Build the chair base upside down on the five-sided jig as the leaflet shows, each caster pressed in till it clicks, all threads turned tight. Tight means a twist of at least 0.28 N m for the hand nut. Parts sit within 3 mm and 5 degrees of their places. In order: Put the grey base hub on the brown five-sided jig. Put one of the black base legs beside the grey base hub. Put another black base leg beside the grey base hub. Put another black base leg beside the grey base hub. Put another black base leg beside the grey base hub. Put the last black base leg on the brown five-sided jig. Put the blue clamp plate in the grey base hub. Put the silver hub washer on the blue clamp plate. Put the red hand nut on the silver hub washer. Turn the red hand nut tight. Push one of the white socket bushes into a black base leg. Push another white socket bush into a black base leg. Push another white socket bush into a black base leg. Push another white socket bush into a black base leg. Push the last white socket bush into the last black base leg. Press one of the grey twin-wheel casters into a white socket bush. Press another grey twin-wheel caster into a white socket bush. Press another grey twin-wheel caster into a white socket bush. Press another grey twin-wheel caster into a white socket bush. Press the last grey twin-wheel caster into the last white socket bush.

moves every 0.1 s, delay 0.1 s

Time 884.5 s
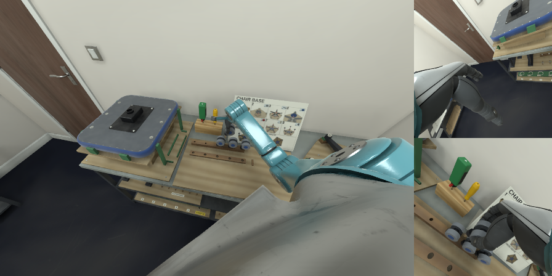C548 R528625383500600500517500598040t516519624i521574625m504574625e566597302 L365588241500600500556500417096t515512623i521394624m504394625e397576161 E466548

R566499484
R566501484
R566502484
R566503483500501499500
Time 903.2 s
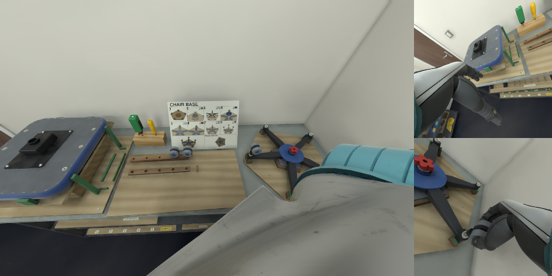C548 R670639332504600497528501596040t514519624i521575625m504575625e609579266 L365588241500600500556500417096t515512623i521394624m504394625e397576161 E466548

R500509500t507552475i499465487m501479493
R500509500t507553473i499464486m500478492
R500509500
R500510500
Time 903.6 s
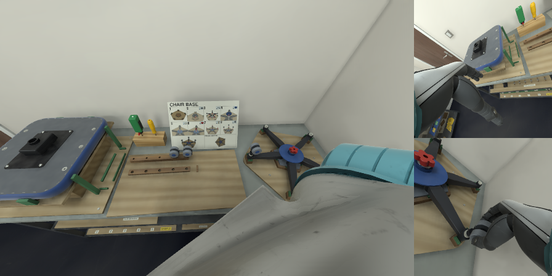C548 R670642332504600497528501596039t515520624i520574625m504574625e608580268 L365588241500600500556500417096t515512623i521394624m504394625e397576161 E466548

R500514499
R500517499
R499518498
hold
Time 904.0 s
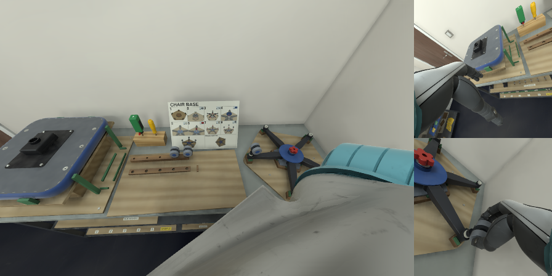C548 R671643334505600498528500596039t514519624i523572625m504573625e609580270 L365588241500600500556500417096t515512623i521394624m504394625e398576162 E466548

R499514498
R499509498
R499505498
R499502498
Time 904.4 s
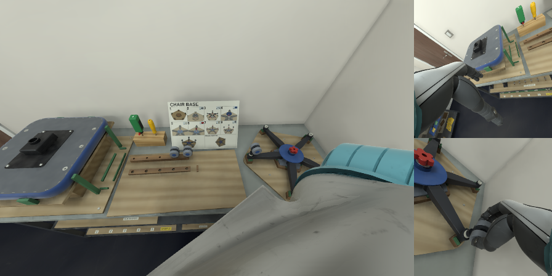C548 R671643333505600497528501596039t514518624i523572625m504573625e609580269 L365588241500600500556500417096t515512623i521394624m504394625e397576161 E466548

R499500498
R499499499
R499498499
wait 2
R499499499t505543484i497473491m500484495
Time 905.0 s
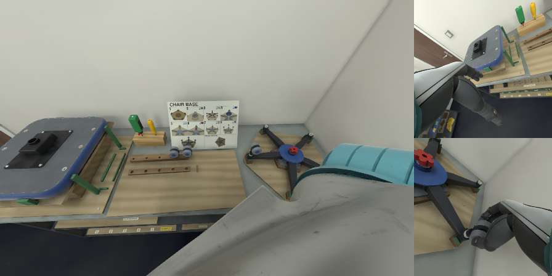C548 R670643332504600497528501596039t514519624i523572625m504573625e608580268 L364588241500600500556500417096t515512623i521394624m504394625e396576161 E466548

Rt501516497i499490498m500494499
Rt500499500i500501500m500501500
Rt500499500i501501500
Rt500499500i501501500m500501500
Rt500498500i501501500m500502500
Rt501494500i500505500m500505500
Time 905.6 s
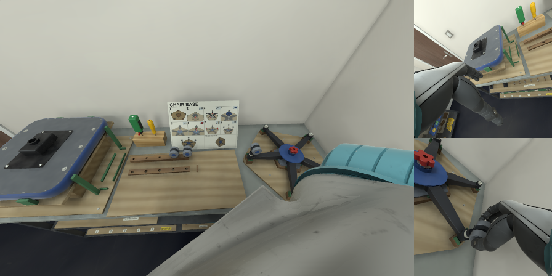C548 R670642332504600497528501596044t514516624i523575625m504576626e608580268 L364588241500600500556500417096t515512623i521394624m504394625e397576161 E466548

Rt501492500i499510500m500510499
Rt501495500i498510500m500508500
Rt501499500i498504500m500503500
R500498500i498498500m500498500
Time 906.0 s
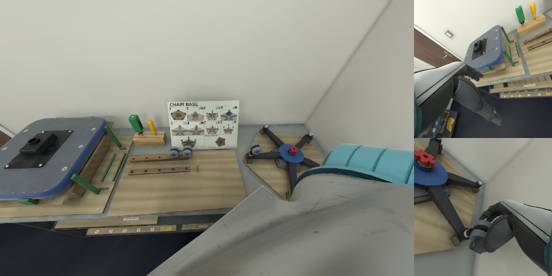C548 R670642332504600497528501596059t515510624i523584625m504584625e608580268 L365588241500600500556500417096t515512623i521394624m504394625e397576161 E466548

R500488500i499497500
R499479501t500501500
R493478506
R484481513
